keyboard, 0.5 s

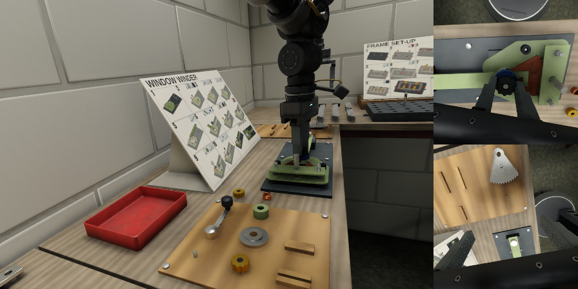R 317 92 850, 0 100 0, 91 0 -42, 110. L 186 204 569, 0 100 0, -64 0 -77, 31. Base. Camera 1126, -3 29 96, 99 11 0

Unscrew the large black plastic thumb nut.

L> d1 q60 x31
